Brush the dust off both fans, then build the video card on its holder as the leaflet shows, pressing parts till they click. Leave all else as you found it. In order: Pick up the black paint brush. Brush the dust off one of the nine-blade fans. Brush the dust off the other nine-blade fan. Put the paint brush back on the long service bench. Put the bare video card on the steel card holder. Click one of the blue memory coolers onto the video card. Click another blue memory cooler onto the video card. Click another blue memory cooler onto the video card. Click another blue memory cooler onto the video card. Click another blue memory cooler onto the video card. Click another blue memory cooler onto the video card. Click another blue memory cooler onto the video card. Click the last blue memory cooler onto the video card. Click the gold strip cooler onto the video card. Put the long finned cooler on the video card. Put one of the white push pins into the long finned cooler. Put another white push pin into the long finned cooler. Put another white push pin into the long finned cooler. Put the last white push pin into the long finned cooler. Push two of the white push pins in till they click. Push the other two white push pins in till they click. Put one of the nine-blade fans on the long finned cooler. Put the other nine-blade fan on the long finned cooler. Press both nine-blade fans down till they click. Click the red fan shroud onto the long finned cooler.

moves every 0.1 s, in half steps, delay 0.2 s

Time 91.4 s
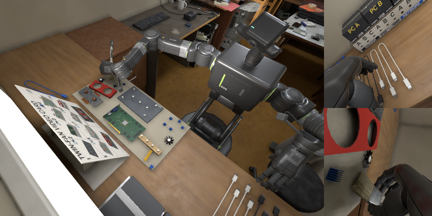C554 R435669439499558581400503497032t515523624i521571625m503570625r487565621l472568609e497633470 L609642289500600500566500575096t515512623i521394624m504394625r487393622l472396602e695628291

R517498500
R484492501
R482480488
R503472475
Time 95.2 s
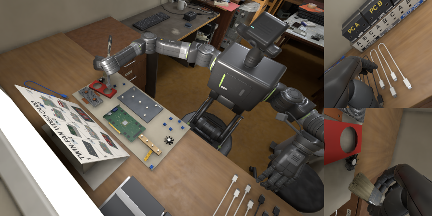C554 R433659435516560579401510512033t515523624i521571625m504570625r487565621l472568609e493631459 L609642289500600500566500575096t515512623i521394624m504394625r487393622l472396602e695629291

R478478492503440502500
R474490492505428503500t501531490i500484496
R471498492505422503500t502535488i500482495m500486495
R468504493504420505500t503538485i499479494m500485494
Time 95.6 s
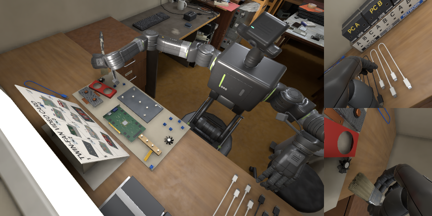C554 R428653434490558581402510481033t515523624i521571625m504570625r487565621l472568609e495630465 L609642289500600500566500575096t515512623i521394624m504394625r487393622l472396602e695629291

R467504495504420505500t503540483i499478493m501484493r501498500
R469504496502420504500t503540484
R468502497501420506500r501497500
R468504497501420506500
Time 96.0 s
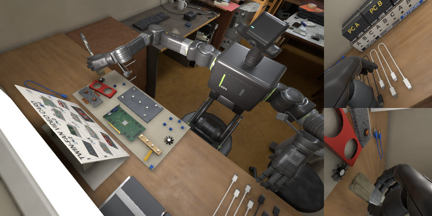C554 R420654432447554565426509433032t515523624i521571625m504570625r487565621l472568609e503630481 L609642289500600500566500575096t515512623i521394624m504394625r487393622l472396602e695629291

R467504499499422504500e535500544
R471502500497436505500r500499500e522502528
R474500502497450505500e511504512
R479502502497458505500
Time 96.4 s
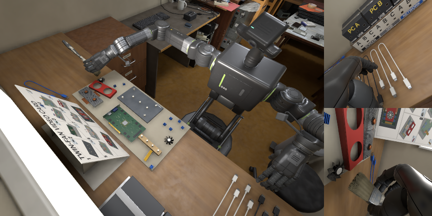C554 R412656429420553529471509405032t515523624i522571625m505570625r488565622l472568609e511629492 L609642289500600500566500575096t515512623i521394624m504394625r487393622l472396602e695629291

R482508502499460504500
R483516500499466504500
R488526496498474503500
R494530498499486502500
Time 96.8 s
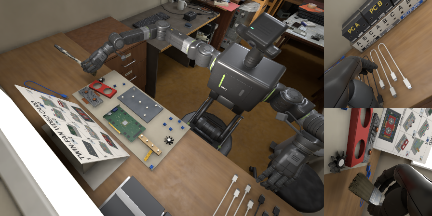C554 R407657429414550504499507400032t515523624i522571625m505570625r488565622l472568609e512629493 L609642289500600500566500575096t515512623i521394624m504394625r487393622l472396602e695629291

R502528501
R510524500
R517518500
R524508500
